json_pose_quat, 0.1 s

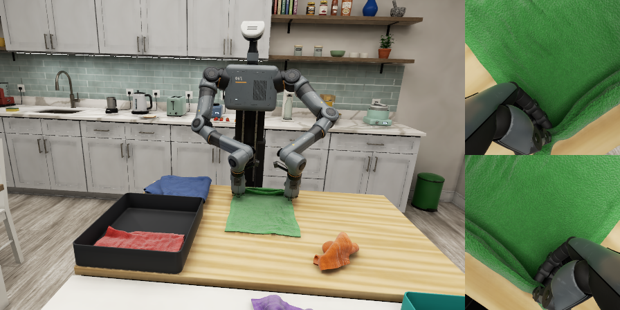R 382 -19 819, -86 -1 -50, 50 1 -86, 3, tips 17 38 123, 25 58 123, 6 58 124, -13 55 121. L 388 210 820, -86 0 -51, -51 -2 86, 0, tips 16 -41 123, 24 -56 125, 6 -57 125, -13 -50 121. Base. Camera 1736 33 1388, -96 -7 -28, -8 100 3
{"right": {"position": [0.382, -0.019, 0.819], "rotation": [0.351, -0.610, -0.617, 0.352], "gripper": 0.003, "thumb": [0.017, 0.038, 0.123], "index": [0.025, 0.058, 0.123], "middle": [0.006, 0.058, 0.124], "ring": [-0.013, 0.055, 0.121]}, "left": {"position": [0.388, 0.210, 0.820], "rotation": [0.344, 0.620, -0.610, -0.353], "gripper": 0.000, "thumb": [0.016, -0.041, 0.123], "index": [0.024, -0.056, 0.125], "middle": [0.006, -0.057, 0.125], "ring": [-0.013, -0.050, 0.121]}, "base": [0.000, 0.000, 0.000]}

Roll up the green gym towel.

{"right": {"position": [0.386, -0.020, 0.820], "rotation": [0.366, -0.601, -0.607, 0.369], "gripper": 0.000, "thumb": [0.018, 0.053, 0.117], "index": [0.024, 0.050, 0.121], "middle": [0.006, 0.056, 0.123]}, "left": {"position": [0.391, 0.210, 0.821], "rotation": [0.356, 0.613, -0.602, -0.367], "thumb": [0.021, -0.071, 0.107], "index": [0.022, -0.036, 0.116], "middle": [0.006, -0.046, 0.120], "ring": [-0.013, -0.049, 0.121]}}
